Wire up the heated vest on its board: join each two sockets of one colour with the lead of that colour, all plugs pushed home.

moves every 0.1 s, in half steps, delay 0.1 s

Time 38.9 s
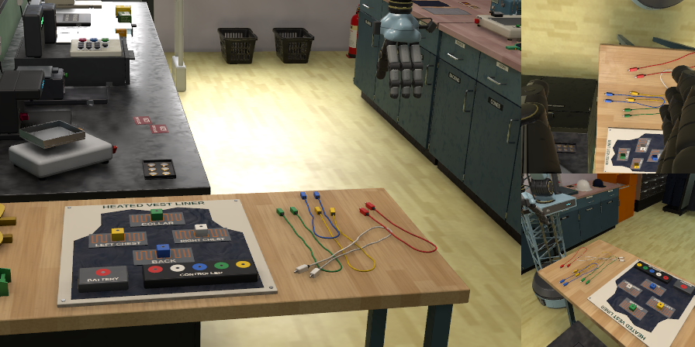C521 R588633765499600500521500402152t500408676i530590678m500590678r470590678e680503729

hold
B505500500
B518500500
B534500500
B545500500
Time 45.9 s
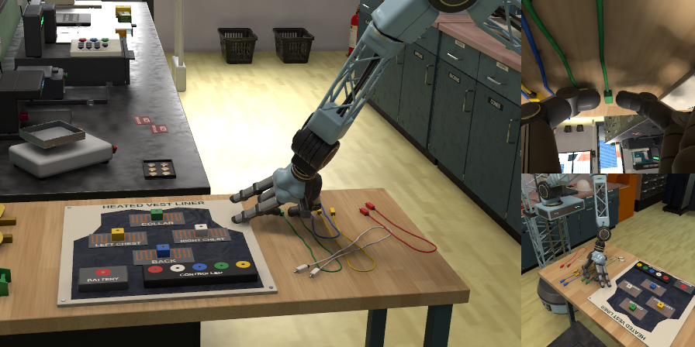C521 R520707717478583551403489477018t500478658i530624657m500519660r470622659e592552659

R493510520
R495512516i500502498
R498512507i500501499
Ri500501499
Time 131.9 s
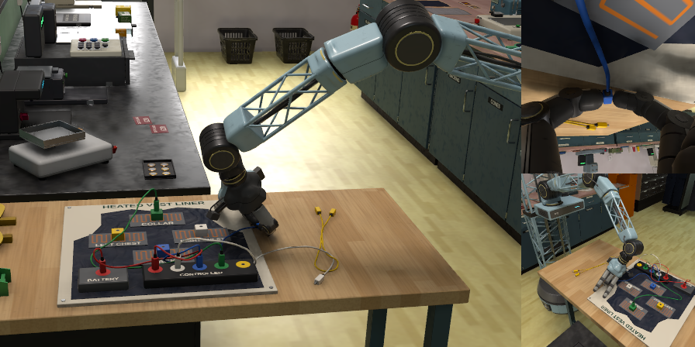C521 R506708700534585540438488578009t500483657i530627655m500515660r470624657e576583665

Rt500505497i500494505m500489493r500495505
Rt500509494i500493506m500482488r500493506
Rt500511494m500480488r500493506
Rt500512494i500493506r500492506
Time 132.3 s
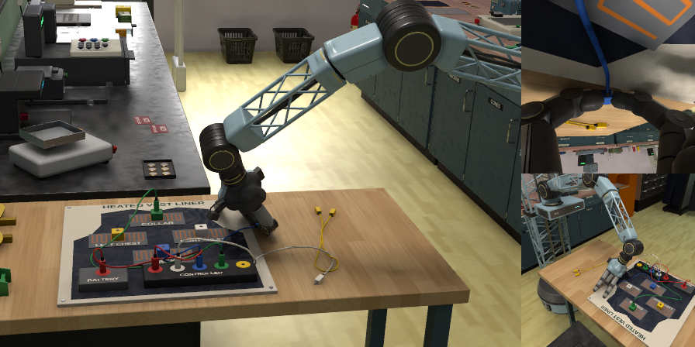C521 R506708700534585540438488578006t500483656i530627655m500513658r470620661e576583665

R500502500i500493506r500492506
R500494500r500492506
R501488502i500493506r500492505
R501484502i500493506r500492505
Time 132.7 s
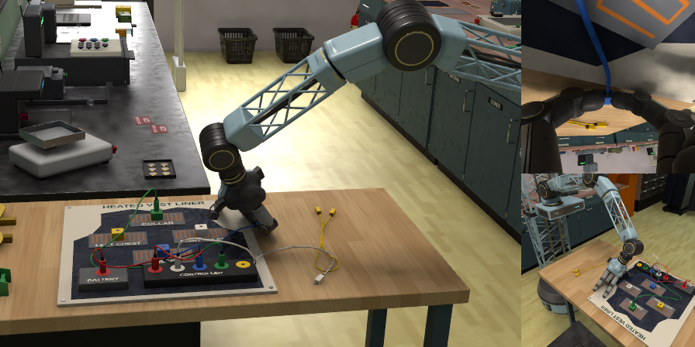C521 R505707700534585540438488578006t500484656i530625657m500513659r470611668e576583665

R501480502i500492506r500493504
R500478500t500508496i500492506m500485493r500492504
R500476500t500505498i500492506m500491496r500492504
R500476500t500504498i500492505m500492496
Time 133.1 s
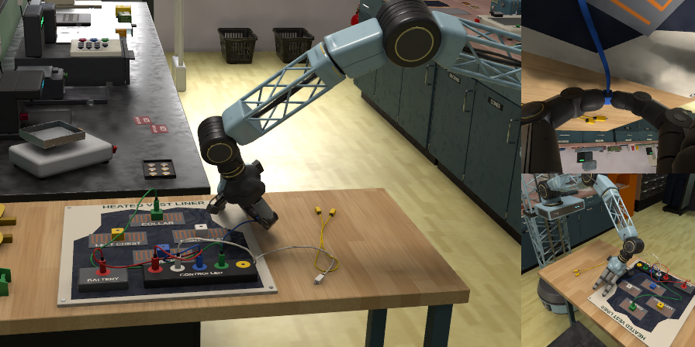C521 R506703700536585539438490578006t500484657i530615664m500513659r470601673e577580666

R500484500i500492505r500494502
Ri500492505
Ri500492505r500497501
Ri500492504
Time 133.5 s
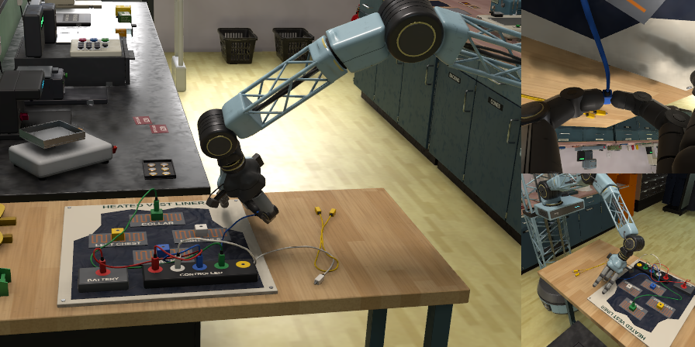C521 R506701700536585539437491578007t500483657i530606670m500513660r470594676e577579666

R500498500i500492504
R500490500i500493504
R499478498498500501500
R494456495496502505500
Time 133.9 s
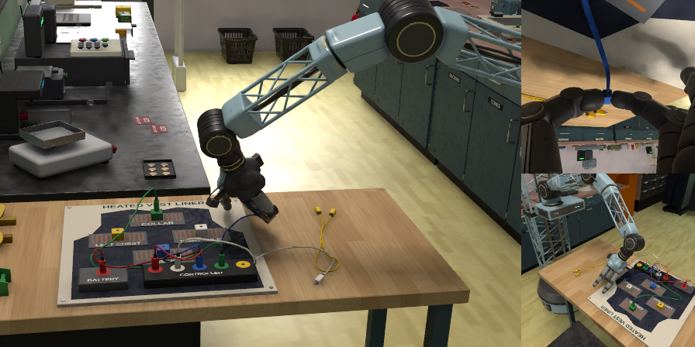C521 R505699700536585539437491577007t500483657i530597675m500513660r470594676e578577666

R486438488496504511500
R471432474488506524500
R452436459483510538500
R439444448477512550500t500506497i500499500m500490495r500501500
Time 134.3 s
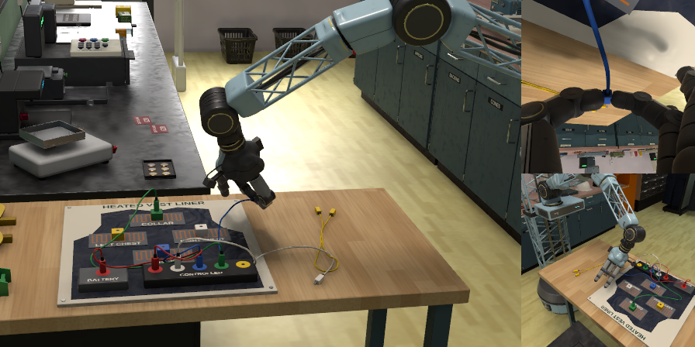C521 R500687696526591532442488580007t500483657i530595676m500513660r470594676e583564667

R430460440474514555500t500507497m500488494
R428472437473514558500t500508495m500486492
R428482437472514559500t500510495m500484491
R429490436472514559500t500511494m500483490
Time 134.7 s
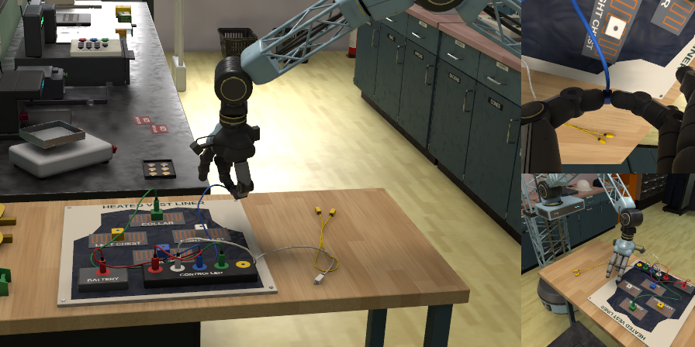C521 R485679683490599514456483588006t500483657i530594676m500513660r470595676e591550669

R430494440472516559500t500512493m500481488
R433500441473514558500
R434504442476514555500t500513493m500480488
R437510442475514554500
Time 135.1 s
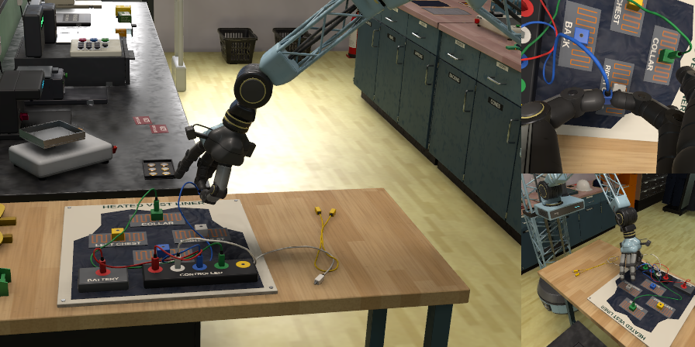C521 R469678669452588498472487595006t500484657i530594676m500513659r470595676e593546672

R438516444476512551500
R444522452478510547500e465544554
R456530461482508539500e462554543
R473530470488506527500e468548531
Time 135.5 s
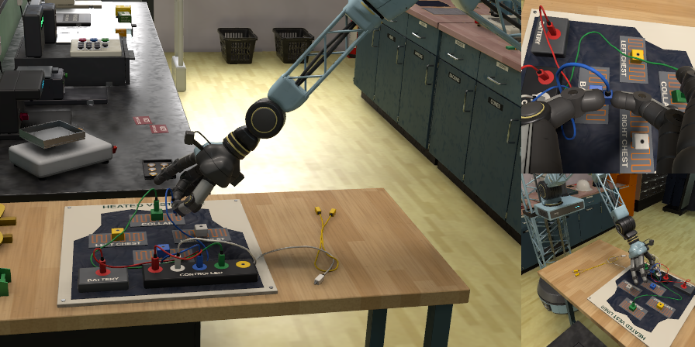C521 R456680658425566491484495599006t500484657i530594676m500513659r470595676e587554680

R488526487
R496520495496500505500t500511494m500482490r500499500
Rt500509495i500499500m500484492
Rt500506497i500498501m500489495r500497501
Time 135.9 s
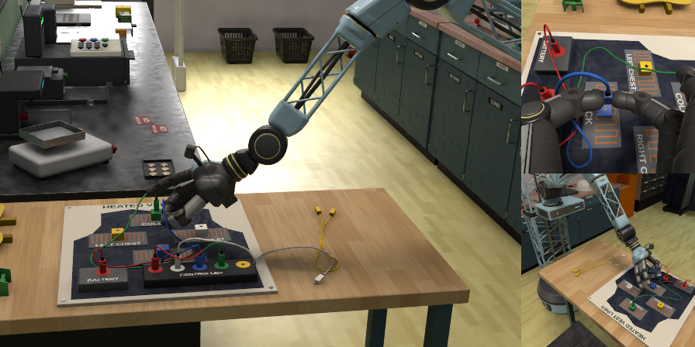C521 R453685656420559490487498599006t500484657i530594676m500513659r470594676e584559682

Rt500505498i500499501m500491496r500499501
hold
Rt500506497i500501500m500490495r500501500
R500506500
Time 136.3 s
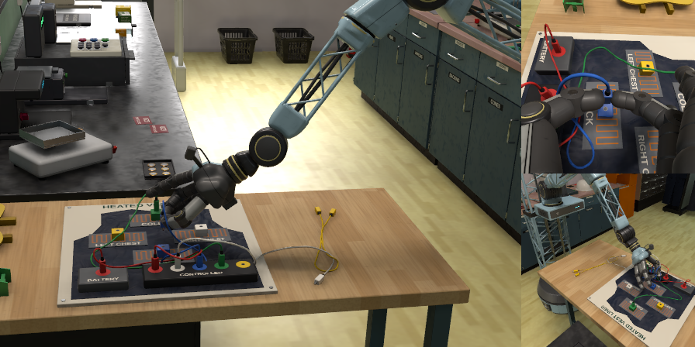C521 R453685656420559490486498599007t500484657i530593677m500513660r470593677e583559683

R502512499502500499500
R500520500
R500526500
R500526500502500499500
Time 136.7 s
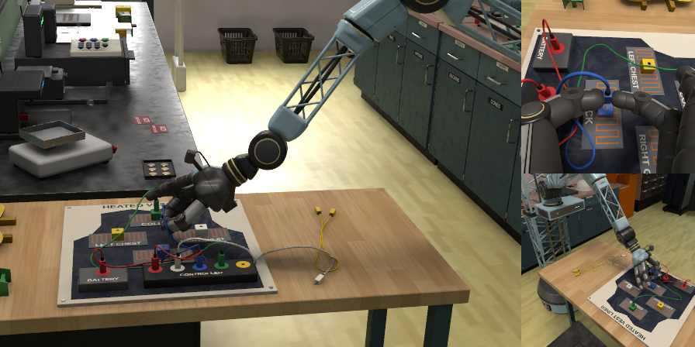C521 R453688655420559491486497599007t500484657i530594677m500513660r470594677e582561682

R500524500
R502518499
R500514500
R500510500
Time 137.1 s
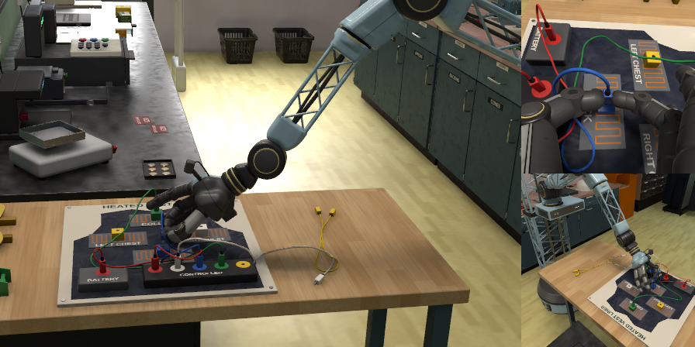C521 R453693655420560491486497599007t500484657i530594677m500513660r470594677e581564682

R500508500
R500508500
R500508500
hold
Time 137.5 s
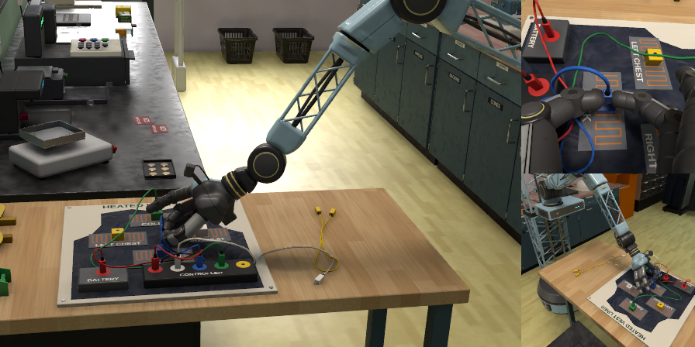C521 R453695655420560491486497599007t500484657i530594677m500513660r470594677e580566682

hold
R500502500t500507496m500488494r500501499
R500506500t500506497m500490495
R500510500t500507496m500488493
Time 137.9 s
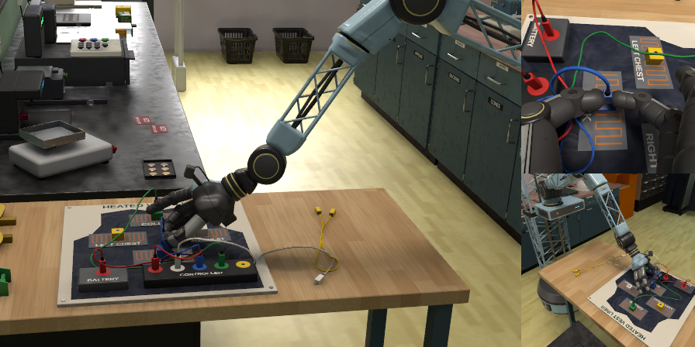C521 R453695655420560491486497599006t500484657i530594677m500513660r470594677e580566682

R498512501t500508495m500486492
R498514501t500510495m500484491
R500516500t500511494m500482490
R499520498t500512494m500481489
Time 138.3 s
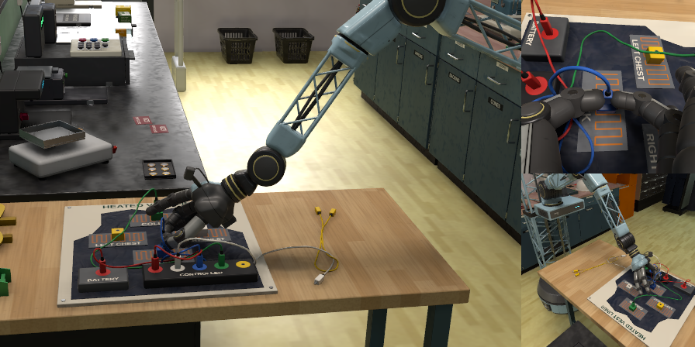C521 R453696655420559491486497599006t500484656i530594677m500513659r470594676e579567682

R497522500m500480489
R497522500
R500520500t500512494
hold
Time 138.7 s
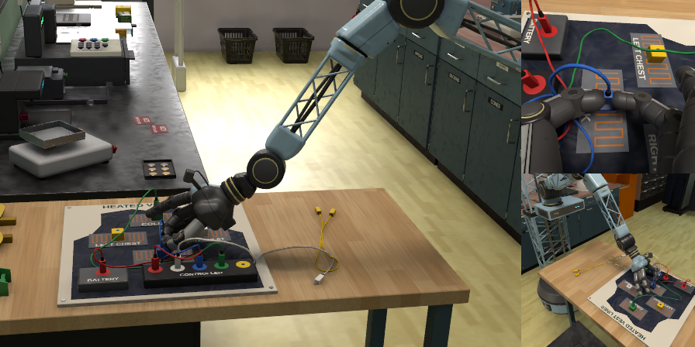C521 R453698655420559491486497599006t500484656i530594677m500513659r470594676e579568682

Rm500479488
hold
R500518500t500509496m500484492
R500510500t500503499m500494498
R500502500t500499500m500499500
R500500500m500501500
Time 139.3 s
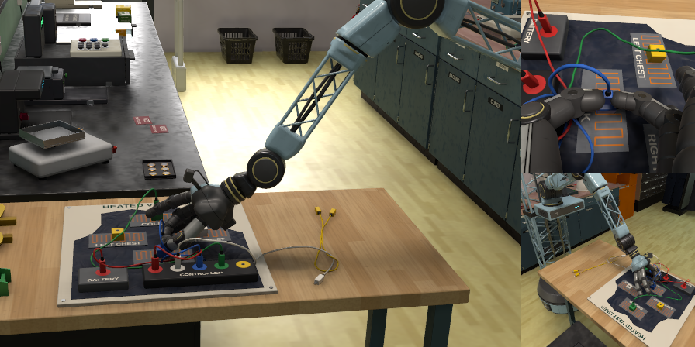C521 R453697655420560491486497599007t500483656i530594677m500514659r470594676e579568682

Rt500499500
R506496501t500499500
R516486501t500498500m500501500
R530470500494504499500
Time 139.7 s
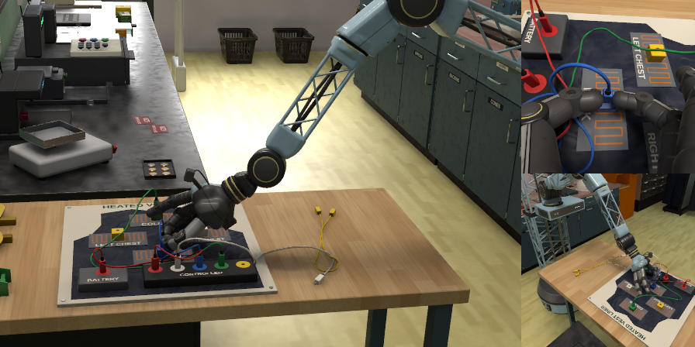C521 R454696656420560491486497599010t500482657i530594677m500515660r470594676e580566682

R542454499489508496500i500504498m500502500r500504498
R553446498479514488500i500517491m500502500r500515492
R561444492467522482500t500499501i500520488m500502500r500517491
R566448488458530477500i500520487r500516490
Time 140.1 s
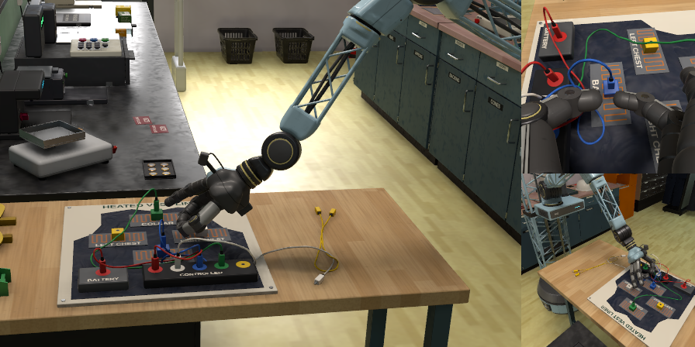C521 R465686655424564490497513599013t500481657i530607670m500517660r470606670e587552686

R568456487453534470500i500516489r500515490
R567464482452536469500i500511492r500513491
R567470482453536468500i500507495r500509493
R565476483454538465500r500504496
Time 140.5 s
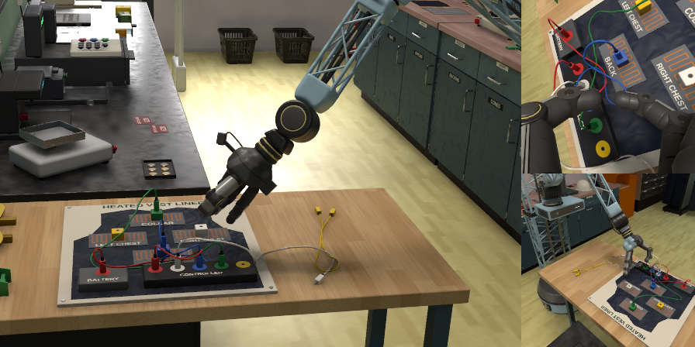C521 R480678651435574484528543586015t500480657i530624658m500518660r470622660e596540690

R564480482455538464500i500501499r500503497
R564482482458540464500i500502498r500504496
R564486482460540463500r500503497e534466455
R566490481461542462500e530472457
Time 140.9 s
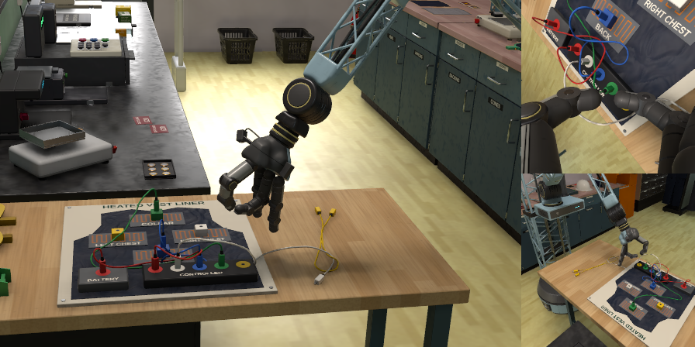C521 R494675648450583476563554556015t500480658i530623659m500518660r470621660e603531685

R565494483461544462500e526476461
R564498482462546463500r500503497e523480468
R564500482465546464500e520484477
R567504482467546462500r500503497
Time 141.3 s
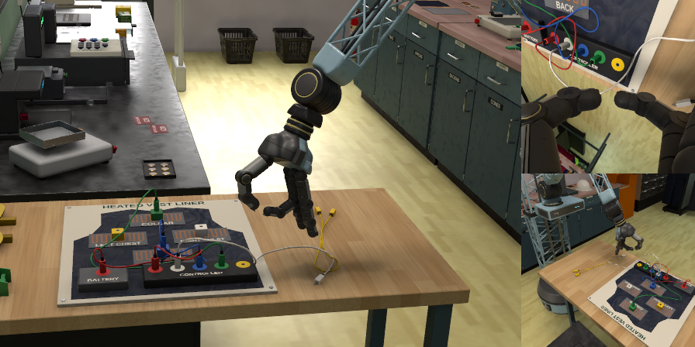C521 R508674644463587467588544516015t500480658i530623659m500518660r470619662e608527679

R567506482468548464500r500503497
R566512481468550467500r500503497
R566516481469552468500r500507494
R567524482470552470500
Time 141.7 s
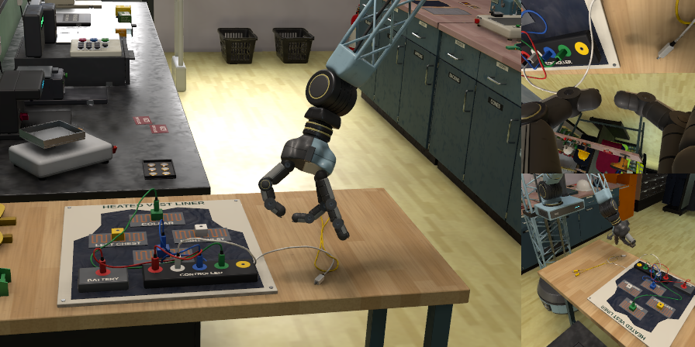C521 R523677640470586458594519473015t500480658i530623659m500518660r470618663e611524680

R566530481472552473500
R554538485479544478500r500503497
R544544489482536483500e479516536
R536550491486528488500e471524532
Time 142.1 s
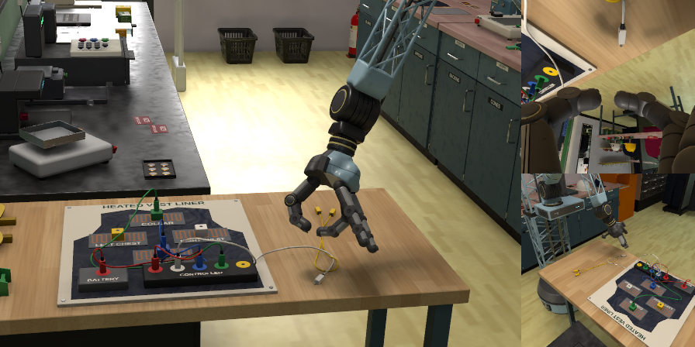C521 R535684636469583454581497441015t500480658i530623659m500518660r470624657e609526686

R524554495491520492500e468530507
R513554498495510496500
R506542498499504498500
R503524500
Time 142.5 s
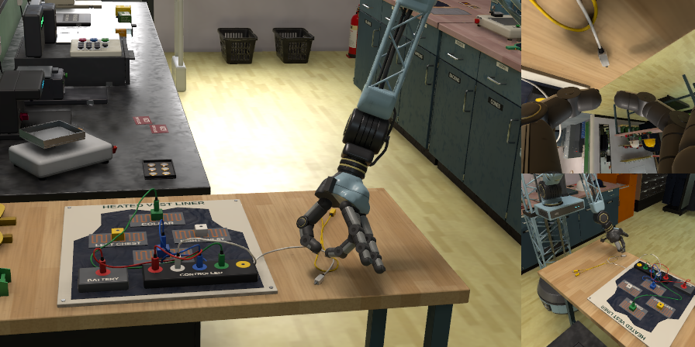C521 R538695635468583454574491433015t500480658i530623659m500518660r470625657e603532685

R500508500500500500500
hold
hold
hold
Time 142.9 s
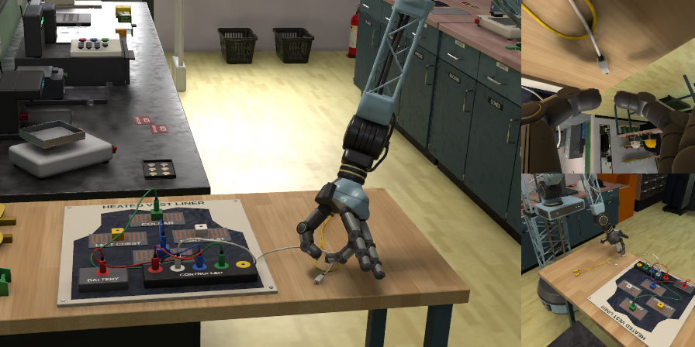C521 R538696635468583454574491433015t500480658i530623659m500518660r470625657e602533685

R502510503500490500500
R502522506500480500500
R499526508500478500500
R499524506500478500500
